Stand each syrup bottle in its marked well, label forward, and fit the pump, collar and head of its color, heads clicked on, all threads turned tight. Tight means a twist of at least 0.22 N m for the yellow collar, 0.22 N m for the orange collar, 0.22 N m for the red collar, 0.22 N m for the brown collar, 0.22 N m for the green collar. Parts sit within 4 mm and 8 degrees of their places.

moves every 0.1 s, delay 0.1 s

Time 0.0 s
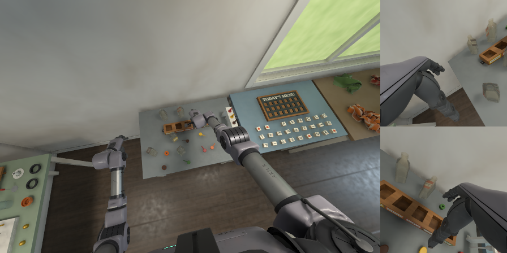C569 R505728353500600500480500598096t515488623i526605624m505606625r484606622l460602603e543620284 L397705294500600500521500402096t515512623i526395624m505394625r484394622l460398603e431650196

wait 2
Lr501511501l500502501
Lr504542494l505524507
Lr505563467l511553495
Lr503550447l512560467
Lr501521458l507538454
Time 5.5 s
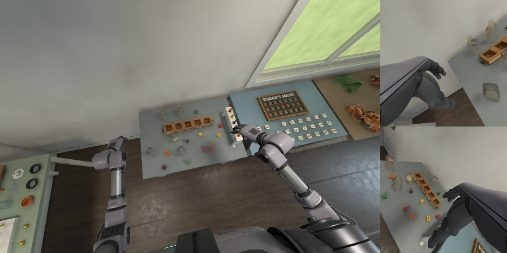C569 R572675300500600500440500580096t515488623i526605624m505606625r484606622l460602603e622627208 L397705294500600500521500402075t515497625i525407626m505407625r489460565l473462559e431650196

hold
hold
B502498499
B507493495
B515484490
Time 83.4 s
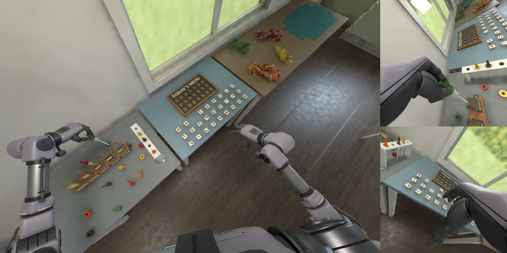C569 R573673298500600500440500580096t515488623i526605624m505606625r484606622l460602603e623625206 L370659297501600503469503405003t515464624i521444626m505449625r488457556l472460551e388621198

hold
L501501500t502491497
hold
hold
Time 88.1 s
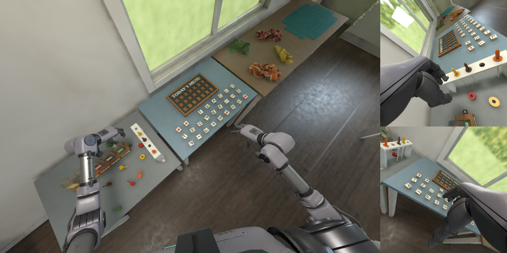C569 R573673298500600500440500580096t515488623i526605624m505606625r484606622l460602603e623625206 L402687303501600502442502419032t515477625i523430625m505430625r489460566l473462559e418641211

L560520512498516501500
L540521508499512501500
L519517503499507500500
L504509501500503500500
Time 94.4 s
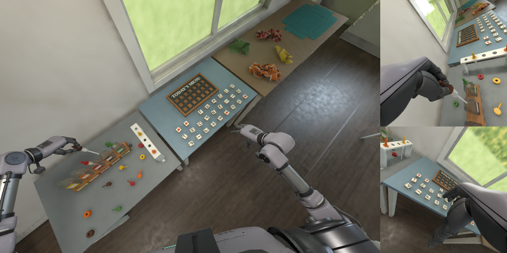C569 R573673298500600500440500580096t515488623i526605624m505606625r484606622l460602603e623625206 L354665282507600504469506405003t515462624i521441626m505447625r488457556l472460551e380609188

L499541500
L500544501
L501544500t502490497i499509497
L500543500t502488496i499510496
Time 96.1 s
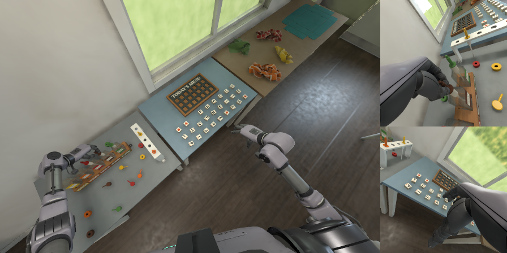C569 R573673298500600500440500580096t515488623i526605624m505606625r484606622l460602603e623625206 L354703282507600504469506405003t515462624i521442625m505447625r488457556l472460551e394626206

Lt500501500i500499500m500499500
L500500500500501500500
L500499500t500501500i500499500m500498500
L500497500i500499500m500498500
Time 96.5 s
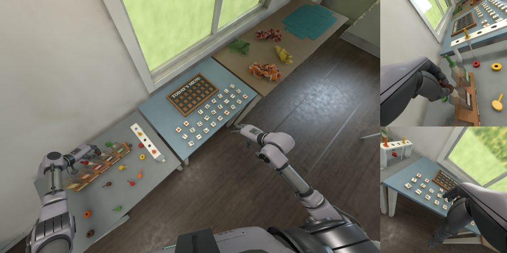C569 R573673298500600500440500580096t515488623i526605624m505606625r484606622l460602603e623625206 L354703282507600504469506405006t515464625i522440626m505446625r488457556l472460551e394625206

L500493500t500504499i500496499m500494500
L499487500t500508499i501492499m500490500r500502504l500502504
L500474500t500510500i501490500m500488501r500501505l500501504
L503463500t500509501i501492501m500490501r500500506l500501505
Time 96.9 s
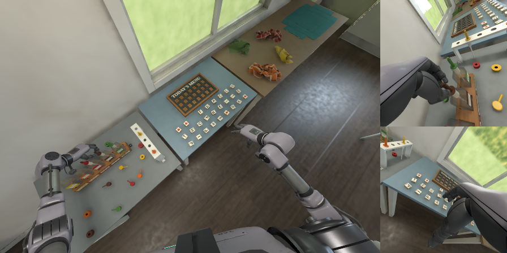C569 R573673298500600500440500580096t515488623i526605624m505606625r484606622l460602603e623625206 L354697282507600504469506405022t515471624i522432625m505436625r488459559l473461554e392624202

L517464500500501500500t500506500i500497500r500501506l500501505
L534472502500503500500t500503500m500497500
L552486503499505500500r500501503l500501503
L561494504499505501500r500501502
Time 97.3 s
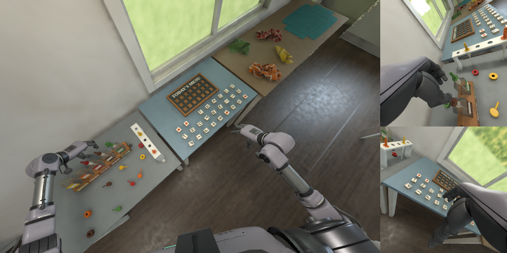C569 R573673298500600500440500580096t515488623i526605624m505606625r484606622l460602603e623625206 L366685283506600503465505406032t515477624i523429625m505430625r489460565l473462559e390623190

L566500504499505501500
L565503503500505501500r500500501
L565503504500506501500
L564503503499506501500
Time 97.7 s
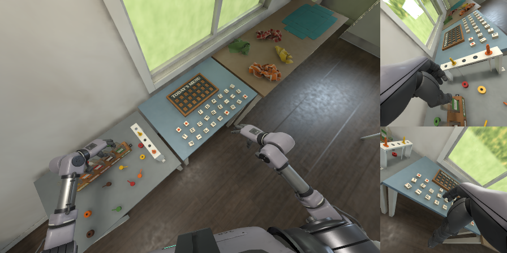C569 R573673298500600500440500580096t515488623i526605624m505606625r484606622l460602603e623625206 L393686284504600502458503409033t515477624i523429625m505430625r489460566l473463559e402633185

L563503504499505501500
L565504504499505501500
L566505504499505501500
L563506504499506501500
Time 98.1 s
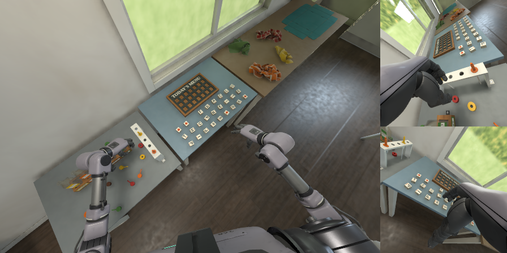C569 R573673298500600500440500580096t515488623i526605624m505606625r484606622l460602603e623625206 L419687286502600501452501412033t515477624i523429625m505430625r489460566l473463559e426646188

L561511504500506501500
L555517503500505501500
L537519501499503501500
L518516501499502501500
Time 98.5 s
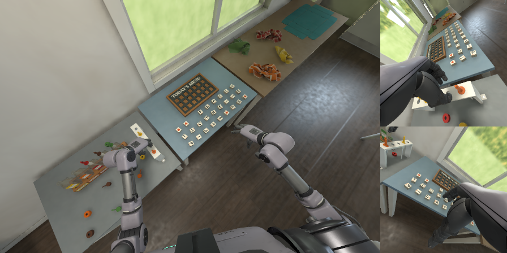C568 R573672298500600500440500580096t515488623i526605624m505606625r484606622l460602603e623625206 L441693287500600500446500416033t515477624i523429625m505430625r489460566l473463559e453651193

L504509501
L501504500
hold
hold
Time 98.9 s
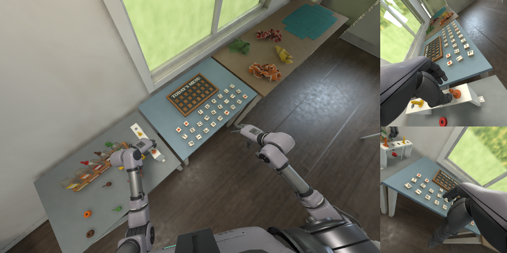C568 R573673298500600500440500580096t515488623i526605624m505606625r484606622l460602603e623625206 L442696287500600500445500416033t515477624i523429625m505430625r489460566l473463559e455651194

L500505500t500498500m500502500
L500510500t500495500i500504500m500505500
L500516500t500495500m500505500
L499518500t500495500i500504500m500505500
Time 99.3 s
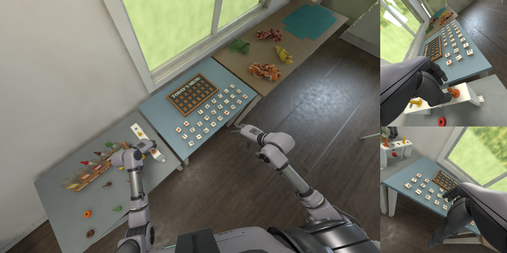C569 R573673298500600500440500580096t515488623i526605624m505606625r484606622l460602603e623625206 L442700287500600500446500416025t515473624i522432625m505434625r489460566l473463559e454651194

L499519500t500495500i500504500m500505500
L500518500t500496500i500504500m500505500
L500515500t500496500i500504500m500505500
L500511500t500496500i500504500m500505500
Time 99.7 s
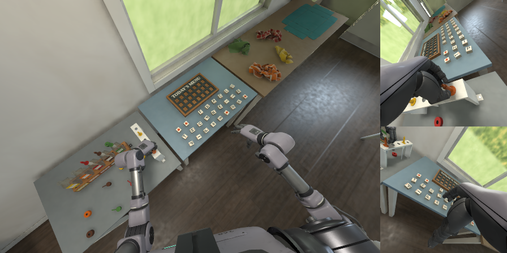C569 R573673298500600500440500580096t515488623i526605624m505606625r484606622l460602603e623625206 L442707287500600500445500416015t515468624i522437625m505440625r489460566l473463559e454651194

L500506500t500495500i500504500m500505500
Lt500495500i500504500m500505500
Lt500495500i500504500m500506500
Lt500500499i500504500m500505500
